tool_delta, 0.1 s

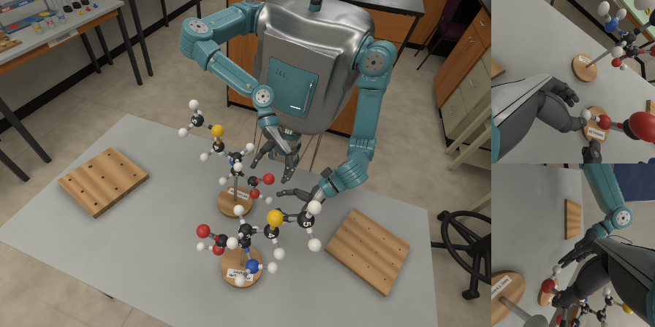R 103 613 482, -36 72 -59, 90 10 -43, 88, tips 15 -5 124, 24 98 126, 6 98 125. L 140 670 408, -87 36 34, 2 -66 75, 35, tips 15 -22 125, 24 -71 126, 7 -72 126. Base. Camera 779, 4 77 64, 100 -5 0

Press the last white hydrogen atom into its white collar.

R505506524500498495501t500501500i500500500m500500500 L499492470500500500501t500500500i500500500m500500500 B500500500
